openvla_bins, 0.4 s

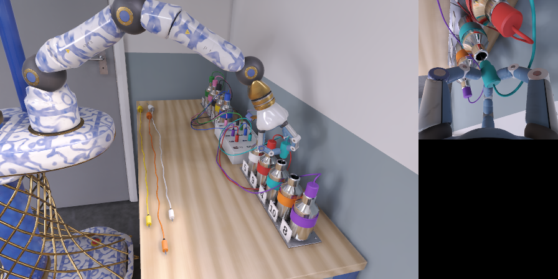R 222 31 764, 47 83 31, 88 -46 -9, 25, tips 0 -22 130, 20 13 131, -14 8 131. Base. Camera 559, 6 -88 -47

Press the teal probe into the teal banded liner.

127 143 136 128 128 128 17 128 127 129 128 128 128 128 128 128 128 128 128
